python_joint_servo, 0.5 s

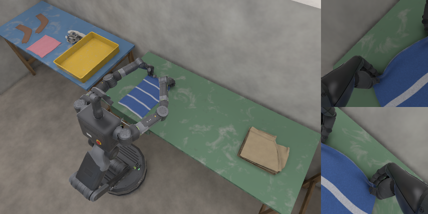R joints 91 17 -75 54 57 -63 36, 737 -109 817, -1 5 -100, 100 7 -1, 10, tips 14 33 125, 21 59 126, 4 57 126, -13 55 122, -28 59 109. L joints 95 5 -70 28 66 -64 13, 755 110 816, -13 -2 -99, -98 16 12, 0, tips 15 -39 125, 21 -54 126, 3 -51 126, -12 -47 122, -28 -49 109. Torso joints 169. Base. Camera -313 -893 2458, 42 36 -83, 58 -81 -6
right.servo_j([1.593, 0.295, -1.303, 0.949, 0.993, -1.097, 0.634])
right.gripper.move(0.010)
right.move_thumb(0.014, 0.033, 0.125)
right.move_index(0.021, 0.059, 0.126)
right.move_middle(0.004, 0.057, 0.126)
right.move_ring(-0.013, 0.055, 0.122)
right.move_little(-0.028, 0.059, 0.109)
left.servo_j([1.651, 0.094, -1.224, 0.486, 1.147, -1.112, 0.227])
left.gripper.move(0.000)
left.move_thumb(0.015, -0.039, 0.125)
left.move_index(0.021, -0.054, 0.126)
left.move_middle(0.003, -0.051, 0.126)
left.move_ring(-0.012, -0.047, 0.122)
left.move_little(-0.028, -0.049, 0.109)
torso.move(0.169)
base.move(0.000, 0.000, 0.000)

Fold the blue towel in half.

right.servo_j([1.589, 0.301, -1.305, 0.962, 0.988, -1.098, 0.641])
right.gripper.move(0.000)
right.move_thumb(0.015, 0.038, 0.124)
right.move_index(0.021, 0.048, 0.125)
right.move_middle(0.004, 0.047, 0.125)
right.move_ring(-0.013, 0.047, 0.122)
right.move_little(-0.028, 0.050, 0.109)
left.servo_j([1.648, 0.092, -1.225, 0.480, 1.146, -1.110, 0.223])
left.move_thumb(0.021, -0.084, 0.100)
left.move_index(0.019, -0.029, 0.114)
left.move_middle(0.005, -0.037, 0.119)
left.move_ring(-0.012, -0.047, 0.121)
